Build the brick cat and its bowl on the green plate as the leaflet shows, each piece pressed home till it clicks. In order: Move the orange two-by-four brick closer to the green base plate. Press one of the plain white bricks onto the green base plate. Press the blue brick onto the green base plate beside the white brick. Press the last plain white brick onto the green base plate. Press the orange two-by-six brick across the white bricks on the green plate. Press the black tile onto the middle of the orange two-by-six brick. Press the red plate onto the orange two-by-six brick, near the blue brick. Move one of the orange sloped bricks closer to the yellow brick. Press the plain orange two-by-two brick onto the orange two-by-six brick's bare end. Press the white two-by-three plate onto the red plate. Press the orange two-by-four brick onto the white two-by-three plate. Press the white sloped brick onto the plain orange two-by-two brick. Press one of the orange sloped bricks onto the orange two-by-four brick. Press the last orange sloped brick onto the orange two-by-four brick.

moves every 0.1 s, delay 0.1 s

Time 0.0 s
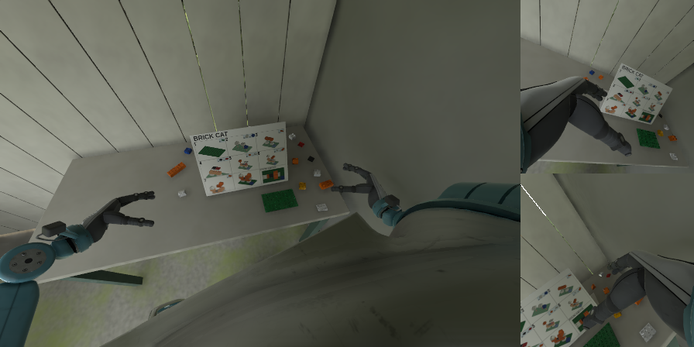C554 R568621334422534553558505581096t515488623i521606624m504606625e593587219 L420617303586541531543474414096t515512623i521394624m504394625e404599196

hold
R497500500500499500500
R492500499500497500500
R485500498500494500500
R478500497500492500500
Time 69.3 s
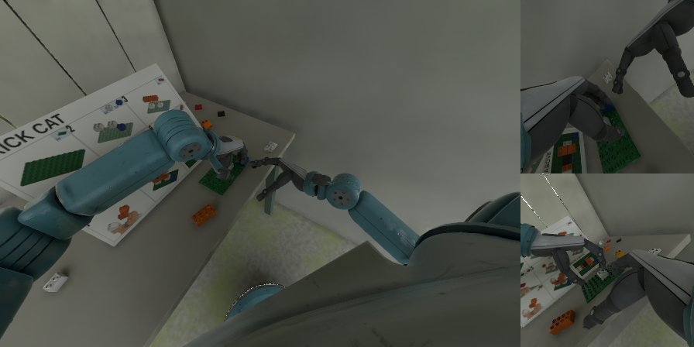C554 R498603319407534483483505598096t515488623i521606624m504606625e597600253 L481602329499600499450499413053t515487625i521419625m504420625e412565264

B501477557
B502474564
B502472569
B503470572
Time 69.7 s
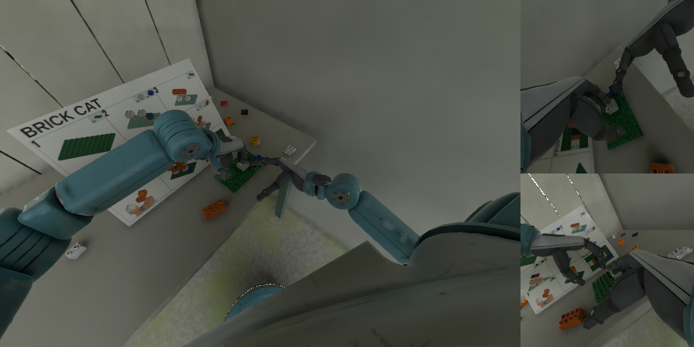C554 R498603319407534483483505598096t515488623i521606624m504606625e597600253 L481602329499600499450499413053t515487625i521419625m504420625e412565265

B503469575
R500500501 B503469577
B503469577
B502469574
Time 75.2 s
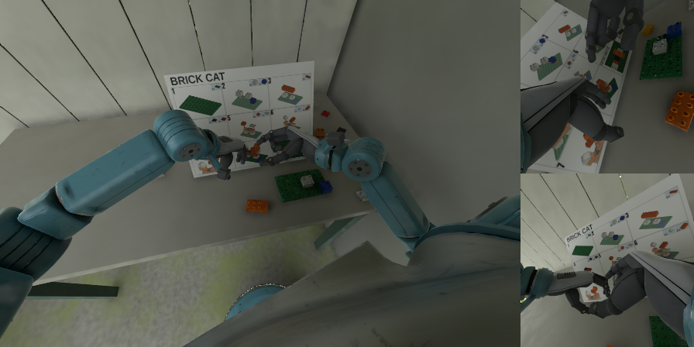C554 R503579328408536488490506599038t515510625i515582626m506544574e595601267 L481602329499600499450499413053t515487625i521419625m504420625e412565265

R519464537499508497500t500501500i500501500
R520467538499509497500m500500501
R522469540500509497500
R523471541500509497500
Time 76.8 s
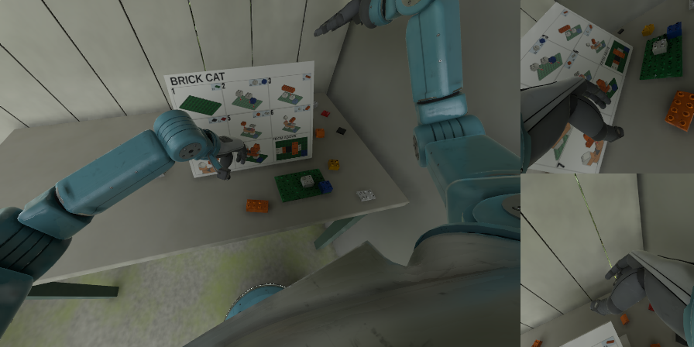C554 R543539402421553530540509591034t515513625i515580625m506544575e593562316 L481602329499600499450499413053t515487625i521419625m504420625e412565265

R527503547500509496500
R527509546500510497500
R526515544500510497500
R524526539500510496500
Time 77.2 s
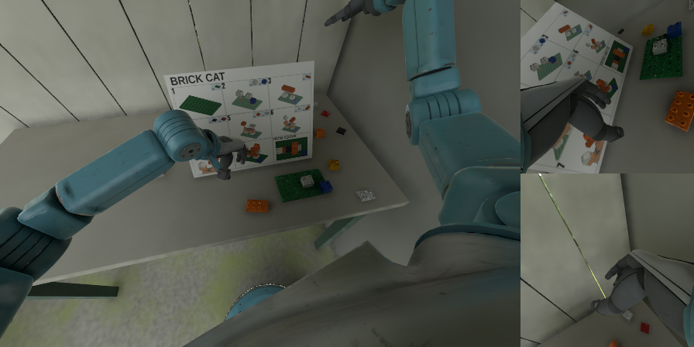C554 R556540422428557539552508585034t515513625i515580625m506544575e586553323 L481602329499600499450499413053t515487625i521419625m504420625e412565265

R521536532500509496500
R515545522500509496500
R510552513500509496500
R504556503499509496500
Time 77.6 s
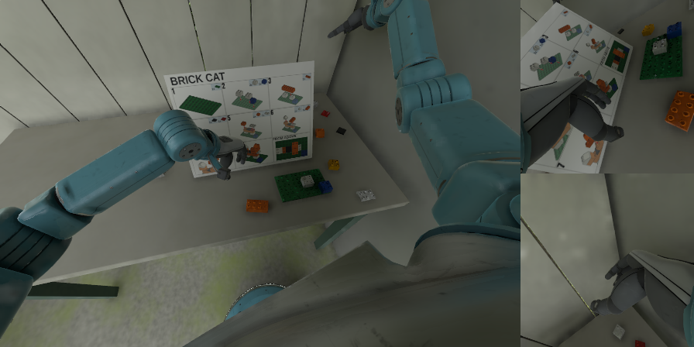C554 R565554436436561547563506578034t515513625i515580625m506544575e580550326 L481602329499600499450499413053t515487625i521419625m504420625e412565265

R500556496499510496500
R497555492499509496500
R496555491500508497500
R495553490500507498500e501527487
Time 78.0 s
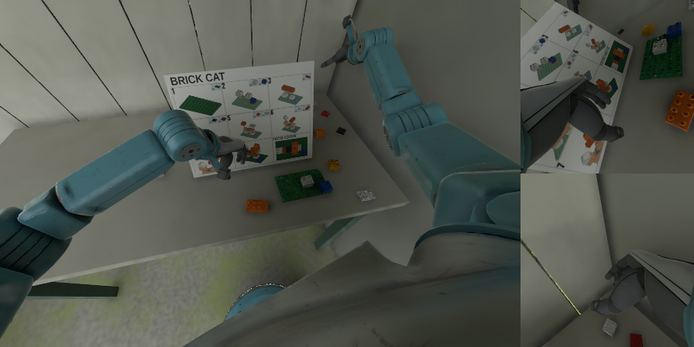C554 R567577436447565554573503568034t515513625i515580625m506544575e580564322 L481602329499600499450499413053t515487625i521419625m504420625e412565265

R495549490499506498500e499522489
R496543492499505498500
R496538494499504498500
R498532496499504498500
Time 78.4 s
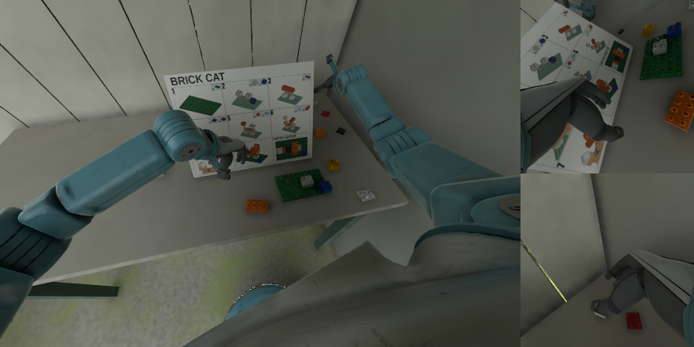C554 R565599432454567558579501561034t515513625i515580625m506544575e580574317 L481602329499600499450499413053t515487625i521419625m504420625e412565265

R499526498500503499500
R499520499
R499514499500501500500
hold
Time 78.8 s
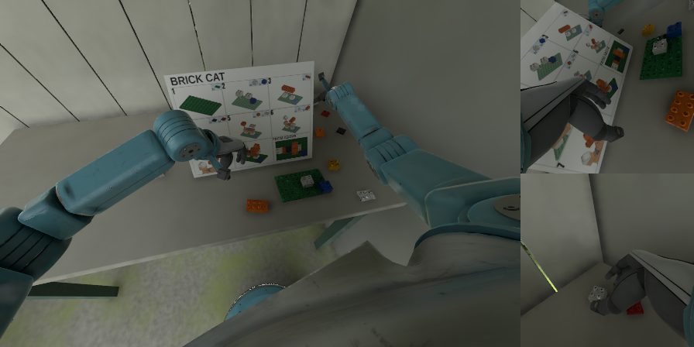C554 R564610431457568560581500558034t515513625i515580625m506544575e576578316 L481602329499600499450499413053t515487625i521419625m504420625e412565265

R501502500
hold
hold
hold
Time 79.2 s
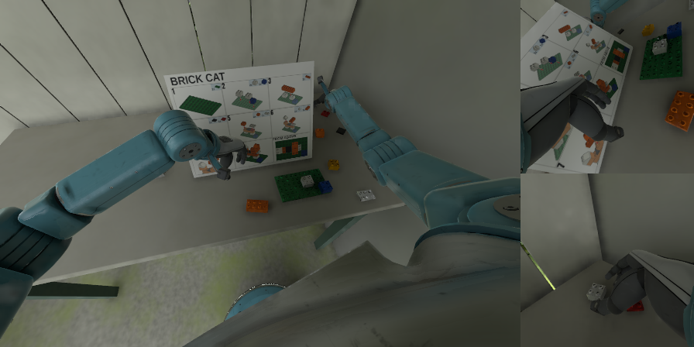C554 R565612431458568560582500557034t515513625i515580625m506544575e576578315 L481602329499600499450499413053t515487625i521419625m504420625e412565265

R499500502
R498501505500501499500
R496504508
R495507509500502500500
R497508508
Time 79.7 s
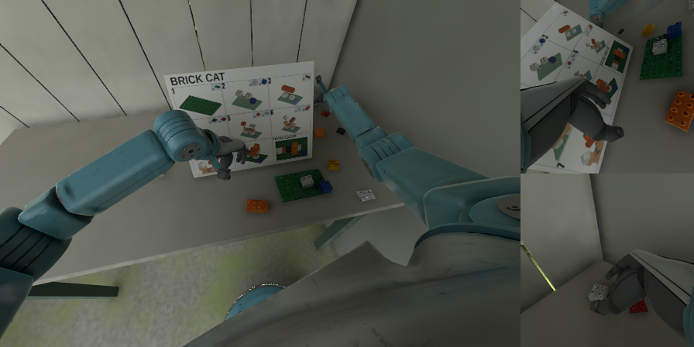C554 R564613433459568560582500557034t515513625i515580625m506544575e573577317 L481602329499600499450499413053t515487625i521419625m504420625e412565265

R498509505
R499508503
R499506501
hold
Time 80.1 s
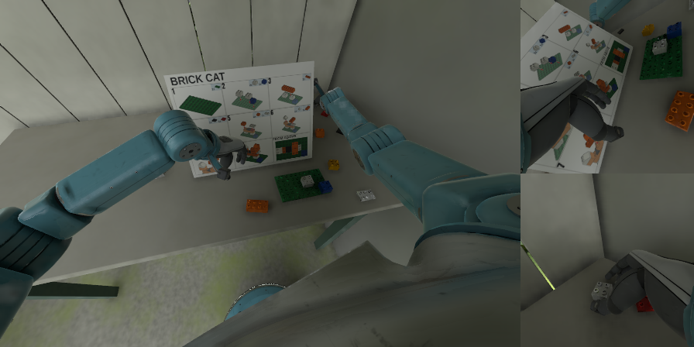C554 R563617435459568561583500556034t515513625i515580625m506544575e568574320 L481602329499600499450499413053t515487625i521419625m504420625e412565265

hold
hold
Rt500505500i500495500
hold
Rt500505500i500495500
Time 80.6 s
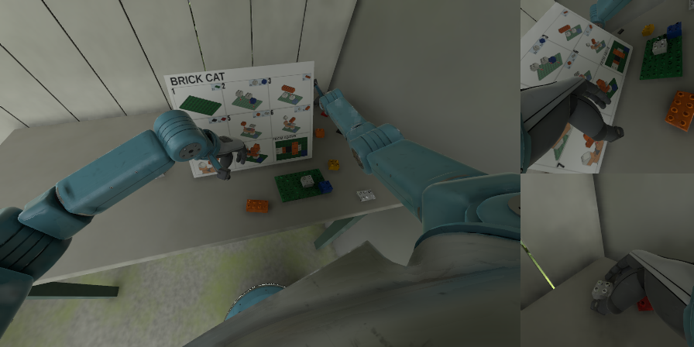C554 R563617435460568561583500556031t515515625i515578625m506544575e567574320 L481602329499600499450499413053t515487625i521419625m504420625e412565265

Rt500505500i500495500
Rt500504500i500495500
Rt500504500i500495500
Rt500505500i500495500
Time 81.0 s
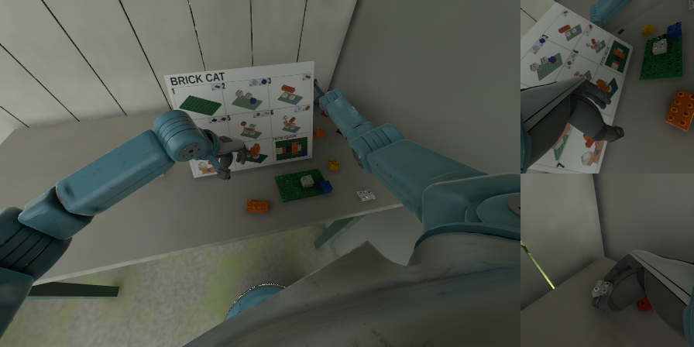C554 R563617435460568561583500556023t515520625i515572626m506544575e567574320 L481602329499600499450499413053t515487625i521419625m504420625e412565265

Rt500505500i500495500
Rt500505500i500495500
Rt500505500i500494500
Rt500508498i501492498m500500499
Rt501517495i502484495m500500497
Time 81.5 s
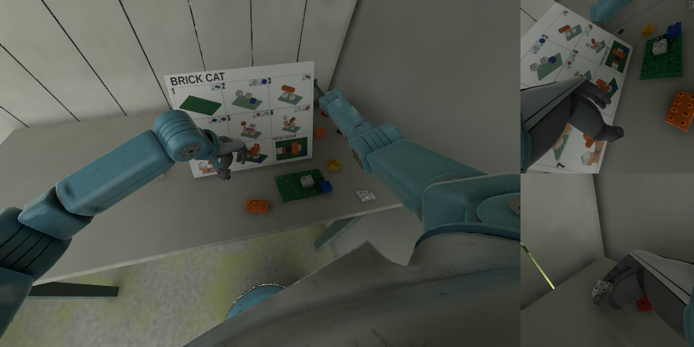C554 R563617435460568561583500556017t516524625i515568626m506544575e567574320 L481602329499600499450499413053t515487625i521419625m504420625e412565265

R500501500t502524492i503477491
Ri503478492m500500497
Rt502524492i503477492m500500497
Rm500500497
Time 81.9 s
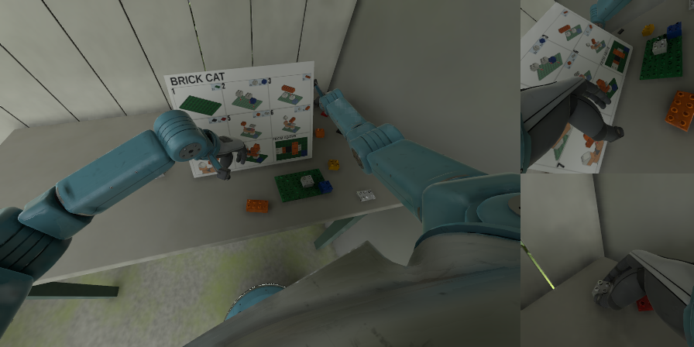C554 R563617435460568561583500556014t516526624i515566625m506544572e567574320 L481602329499600499450499413053t515487625i521419625m504420625e412565265

Rm500500497
hold
Ri504477492m500500497
R500497500
R500492500m500500497
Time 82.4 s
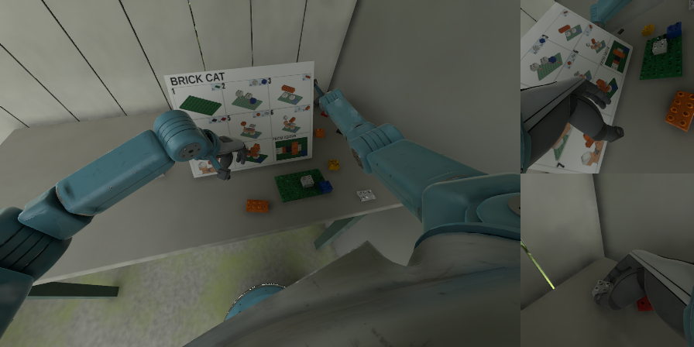C554 R563617435460568561583500556014t516526624i515566625m506544567e567574320 L481602329499600499450499413053t515487625i521419625m504420625e412565265

R501484501
R501477501m500500497
R501468503
R502460504
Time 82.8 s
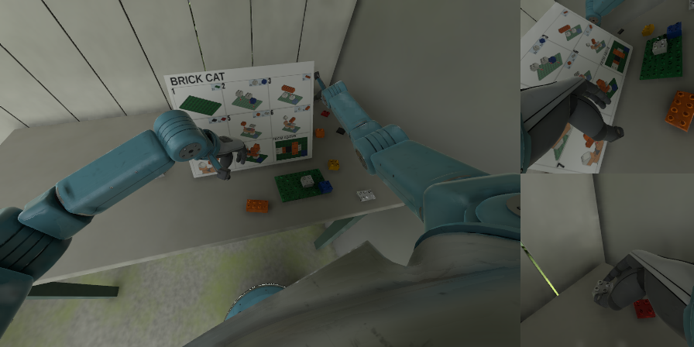C554 R563609436460568561583500556014t516526624i515566625m506544564e569574320 L481602329499600499450499413053t515487625i521419625m504420625e412565265

R500454506
R498451506e504481509
R494449506
R490450506
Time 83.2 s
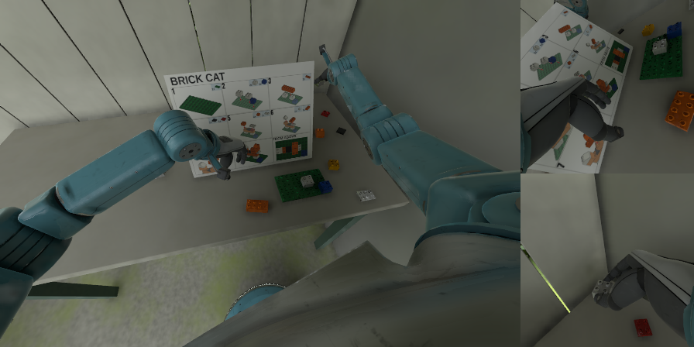C554 R563589438460568561583500555014t516526624i515566625m506544563e572568322 L481602329499600499450499413053t515487625i521419625m504420625e412565265

R484452505
R478454504
R472457502
R467461500
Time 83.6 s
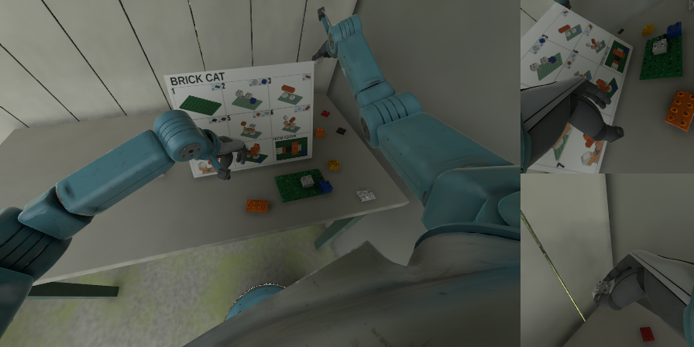C554 R555569440460568561583500556014t516526624i515566625m506544563e567559327 L481602329499600499450499413053t515487625i521419625m504420625e412565265

R463466499
R459472497
R457478496
R458484495
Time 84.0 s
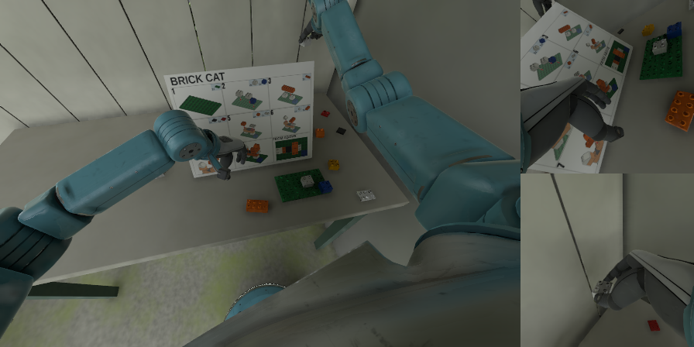C554 R539555439460568561583500556014t516526624i515566625m506544563e558551330 L481602329499600499450499413053t515487625i521419625m504420625e412565265

R461490494
R466495494
R472498495
R477500496
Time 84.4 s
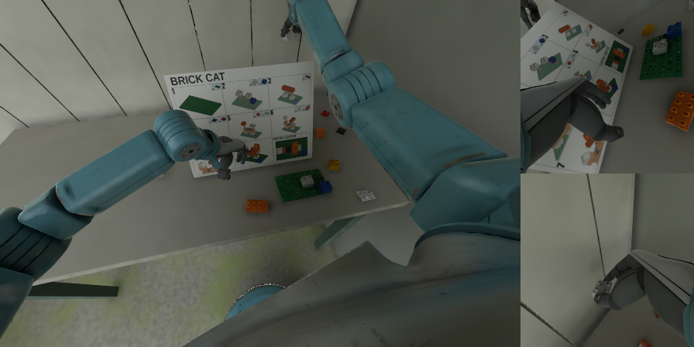C554 R523551437460568561583500555014t516526624i515566625m506544563e547547330 L481602329499600499450499413053t515487625i521419625m504420625e412565265

R482501497t501524493m500501500
R488503498
R493503499
R497502499
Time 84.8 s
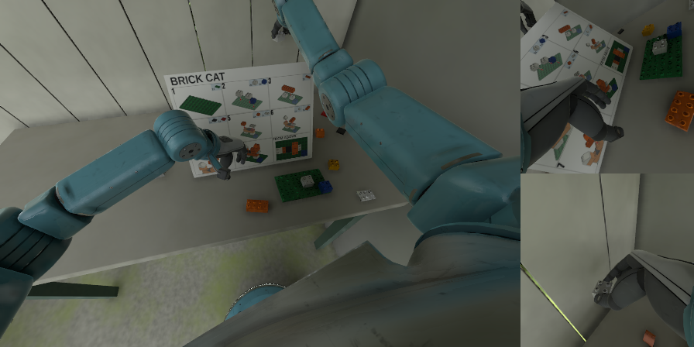C554 R516552435460568561583500556015t515526624i515566625m506545563e543546329 L481602329499600499450499413053t515487625i521419625m504420625e412565265

hold
R500500500
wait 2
B501502496
B502508486
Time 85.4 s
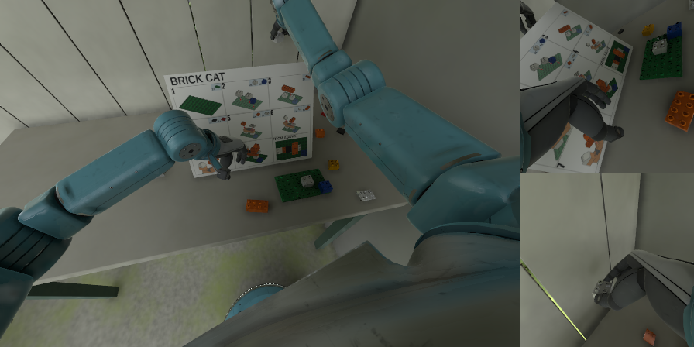C554 R516552435460568561583500556015t515526624i515566625m506545563e542546329 L481602329499600499450499413053t515487625i521419625m504420625e412565265

B504516471
B507524456
B509530444
B511534436
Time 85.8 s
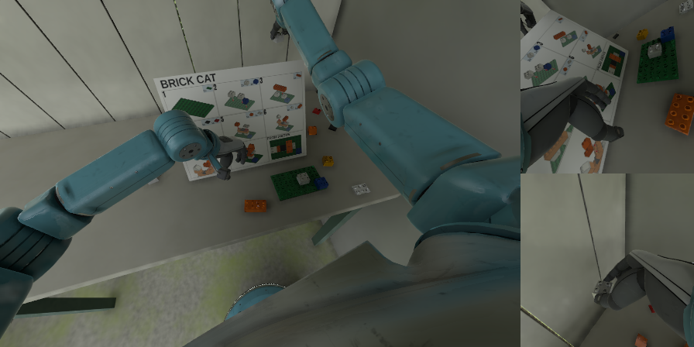C554 R516552435460568561583500556015t515526624i515566625m506545563e542546329 L481602329499600499450499413053t515487625i521419625m504420625e412565265

B512537432
B512537432
B511535435
B510531441
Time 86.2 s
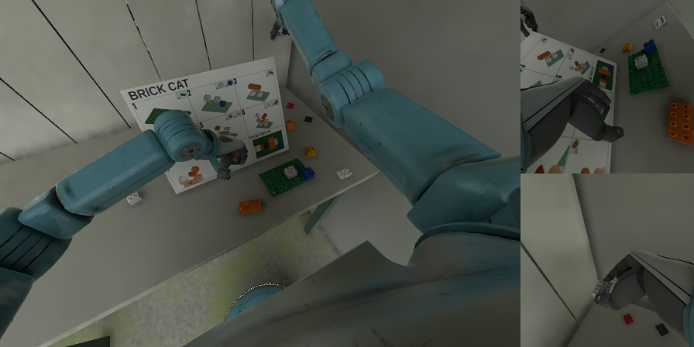C554 R516552435459568561583500556015t515526624i515566625m506545563e542546329 L481602329499600499450499413053t515487625i521419625m504420625e412565265

B508526451
B506519464
B503511479
hold
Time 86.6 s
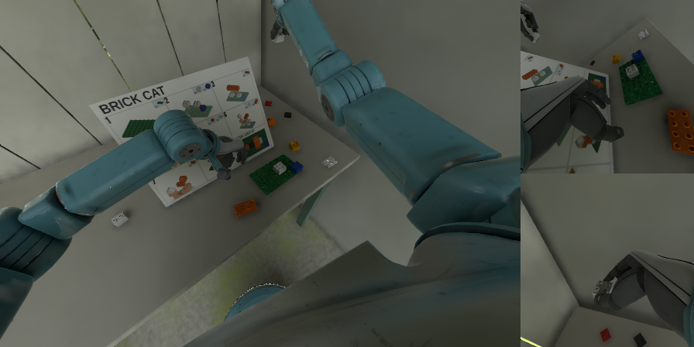C554 R516552435459568561583500556015t515526624i515566625m506545563e543546329 L481602329499600499450499413053t515487625i521419625m504420625e413565265

hold
hold
hold
hold
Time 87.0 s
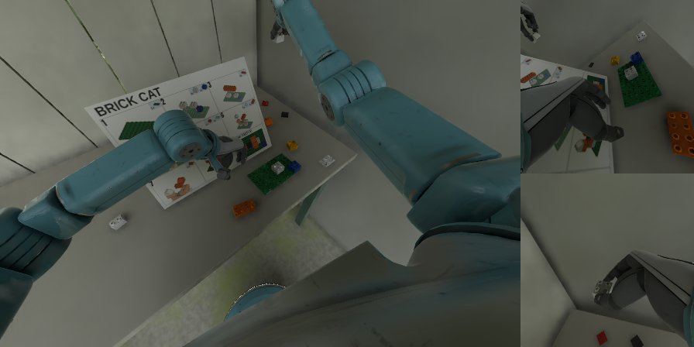C554 R516552435460568561583500556015t515526624i515566625m506545563e542546329 L481602329499600499450499413053t515487625i521419625m504420625e412565265

R500503495500497500500
R499506488500494500500
R500511480500490500500
R498513473500486500500
